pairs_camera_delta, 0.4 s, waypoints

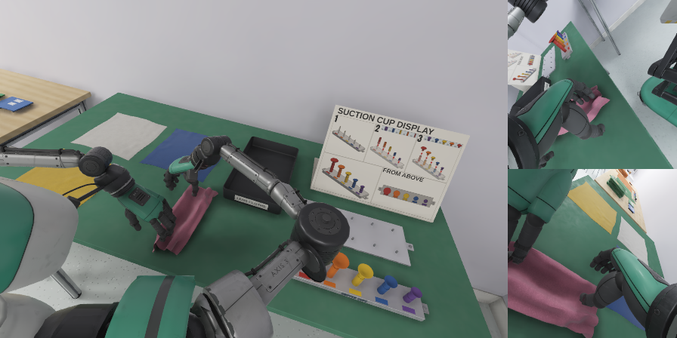R -221 64 762, -11 74 66, -95 -28 15, 60, tips 15 9 124, 21 84 125, 4 84 126, -13 84 122, -28 87 109. L -270 163 639, -11 73 67, -95 -28 15, 60, tips 15 -9 124, 21 -84 126, 4 -85 125, -13 -85 121, -28 -87 110. Base. Camera 619, 11 -74 -67

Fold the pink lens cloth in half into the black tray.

R: position x=-12 y=-42 z=-30 grip=-1 thumb thumb_x=+0 thumb_y=+0 thumb_z=+0 index index_x=+0 index_y=+0 index_z=+0 middle middle_x=+0 middle_y=+0 middle_z=+0 ring ring_x=+0 ring_y=+0 ring_z=+0 little little_x=+1 little_y=+0 little_z=+0 | L: position x=-12 y=-41 z=-30 rotation rx=+0.0 ry=+0.0 rz=+0.1 grip=-1 thumb thumb_x=+0 thumb_y=+0 thumb_z=+0 index index_x=+0 index_y=+0 index_z=+0 middle middle_x=+0 middle_y=+0 middle_z=+0 ring ring_x=+0 ring_y=+0 ring_z=+0 little little_x=-1 little_y=+1 little_z=+0 | base forward=+0 left=+0 turn_left=+0.0
